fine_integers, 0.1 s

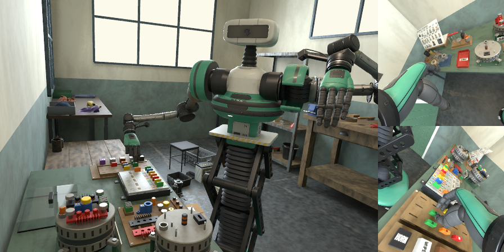R 164 -502 64, 5 7 -100, 58 81 9, 15, tips 15 32 124, 24 62 125, 6 61 125, -10 40 66, -21 39 59. L 379 330 439, 0 0 -100, -100 0 0, 96, tips 15 12 123, 21 -106 124, 4 -106 125, -13 -107 122, -28 -104 102. Base. Camera 1162 345 554, -86 -46 -22, -49 87 6
16433,-50180,6394,9537,29593,1249,1450,1502,3215,12432,2361,6188,12544,636,6143,12506,-1009,4028,6565,-2144,3874,5905,37912,33001,43950,-22217,22196,-26,9600,1508,1202,12308,2108,-10567,12423,400,-10620,12530,-1252,-10690,12154,-2813,-10438,10222,0,0,0

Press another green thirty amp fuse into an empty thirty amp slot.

16432,-50180,5718,9536,29592,1247,1427,1519,3240,12371,2358,6110,12509,634,6130,12511,-1016,4019,6569,-2118,3877,5919,37919,32995,43944,-22217,22198,-25,9600,1508,1202,12308,2108,-10567,12423,400,-10620,12530,-1252,-10690,12154,-2812,-10438,10221,8,-6,0
